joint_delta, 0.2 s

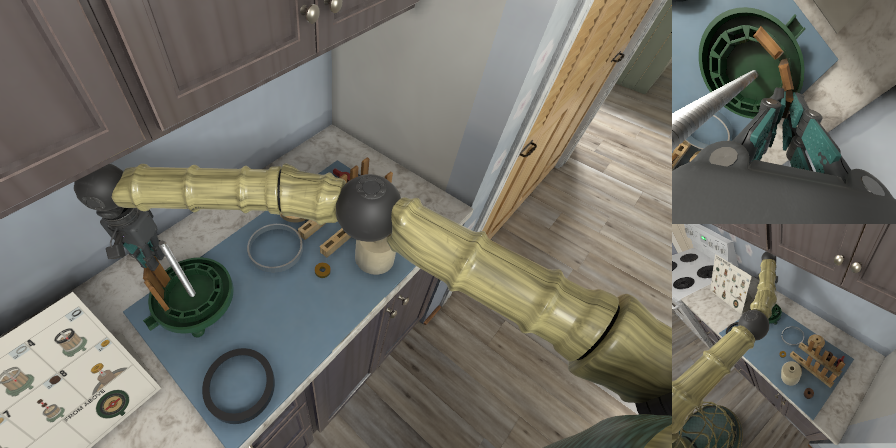R joints 91 -1 88 40 92 91 -74, 976 109 192, 0 -2 -100, 90 43 -1, 9. Torso joints 758. Base. Camera 336 187 923, 42 -46 -78, -74 -68 0

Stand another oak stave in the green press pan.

R500499500498500500500517 B500500500
